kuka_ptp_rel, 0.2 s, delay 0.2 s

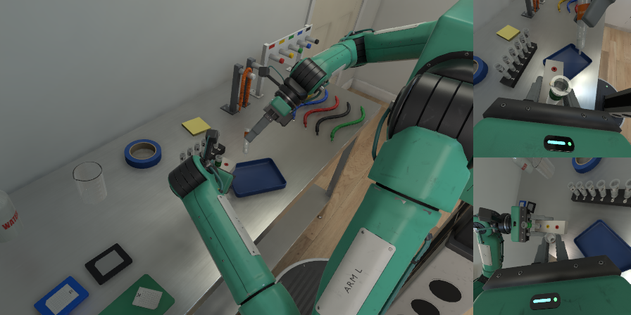R joints 59 20 -85 119 -141 56 -101, 435 141 206, 25 68 -69, 45 -71 -54, 14. L joints -6 37 -3 117 -101 73 -62, 453 230 123, 22 -75 -63, -97 -23 -8, 40. Torso joints 746. Camera 80 730 742, 41 -62 -67, -78 -62 10

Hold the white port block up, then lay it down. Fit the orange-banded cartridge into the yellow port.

R: PTP_REL {A1 2.93, A2 -0.98, A3 -2.30, A4 -1.04, A5 1.09, A6 -1.60, A7 -6.44}
R: GRIP(0.0)
L: GRIP(0.0)
